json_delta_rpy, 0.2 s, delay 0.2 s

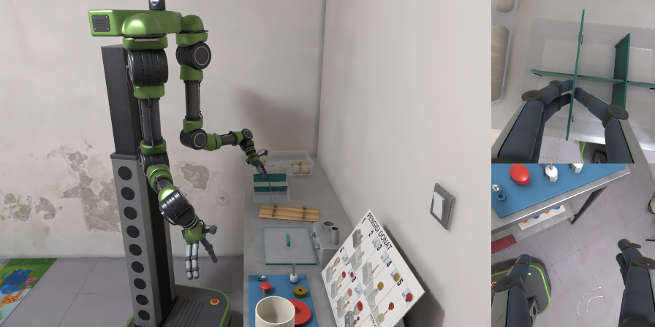R 321 -438 918, 32 -28 -91, -16 -96 24, 126, tips 0 -75 146, 12 74 147, -12 74 147. L 358 455 877, 43 18 -88, 25 -96 -7, 0, tips 0 8 144, 12 -6 146, -12 -6 146. Base. Camera 693 -1421 1672, -21 91 -36, 98 22 -1

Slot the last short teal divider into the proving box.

{"left": {"position": {"x": -1.1, "y": 1.9, "z": -1.1}}}
